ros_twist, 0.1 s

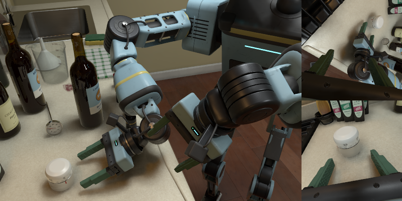R 669 -327 26, 67 -63 -40, -69 -73 -1, 82. L 628 -115 175, 6 -57 -82, -19 -81 55, 78. Camera 957 38 574, -69 -40 -61, -50 87 0

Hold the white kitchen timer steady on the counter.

right_twist: {linear: {x: 0.003, y: 0.004, z: 0.004}, angular: {x: 0.00, y: 0.03, z: -0.01}}
right_gripper: {position: 0.086}
left_twist: {linear: {x: -0.001, y: -0.001, z: 0.000}, angular: {x: 0.00, y: 0.00, z: 0.00}}
left_gripper: {position: 0.078}
